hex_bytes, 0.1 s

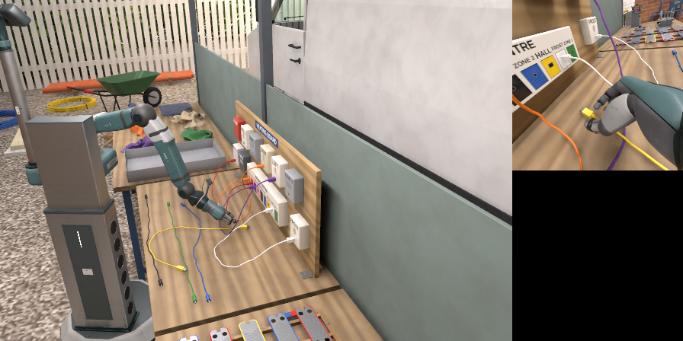R -136 914 1572, 68 64 36, 39 9 -92, 14, tips 15 27 124, 15 67 125, 7 44 74. Base. Camera 964, -2 40 92, 100 4 0

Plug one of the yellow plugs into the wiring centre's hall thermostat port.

7CC7FA7F67BA8697B0DC68088137F9800800800800800800800800800
